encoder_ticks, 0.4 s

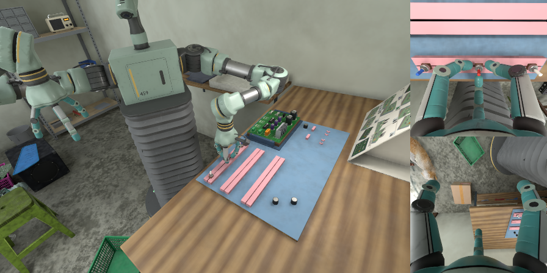R joints 111 58 -75 122 -119 144 103, 354 -282 318, 0 0 -100, 0 100 0, 142, tips 0 -82 147, 71 41 147, -71 41 147. L joints 71 50 -82 125 -140 111 10, 395 222 42, 0 0 -100, 89 -45 0, 27, tips 0 22 146, 19 -11 146, -19 -10 146. Torso joints 335. Base. Camera 996 19 624, -79 16 -59, 28 95 -12
3309,2713,1195,3436,698,3684,3225,142,0,-82,147,71,41,147,-71,41,147,2861,2622,1112,3465,460,3313,2165,27,0,22,146,19,-11,146,-19,-10,146,335,0,0,2048

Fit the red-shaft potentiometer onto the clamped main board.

3310,2714,1195,3436,698,3684,3225,142,0,-82,147,71,41,147,-71,41,147,2855,2621,1110,3464,455,3308,2168,26,0,22,147,18,-11,147,-18,-11,147,335,0,0,2048
